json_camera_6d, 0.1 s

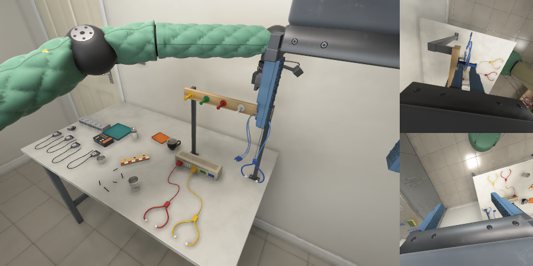R 124 0 199, -2 82 57, -84 -32 44, 110. L 216 -95 700, -2 82 58, -50 49 -71, 15. Camera 760, 1 -82 -58
{"right": {"position": [0.124, 0.000, 0.199], "rotation": [-0.545, 0.474, -0.692, -0.838, -0.325, 0.438], "gripper": 0.110}, "left": {"position": [0.216, -0.095, 0.700], "rotation": [0.865, 0.301, -0.401, -0.501, 0.492, -0.712], "gripper": 0.015}}

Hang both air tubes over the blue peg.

{"right": {"position": [0.123, 0.000, 0.198], "rotation": [-0.545, 0.475, -0.691, -0.838, -0.324, 0.439], "gripper": 0.110}, "left": {"position": [0.215, -0.099, 0.696], "rotation": [0.866, 0.300, -0.401, -0.501, 0.494, -0.711], "gripper": 0.015}}
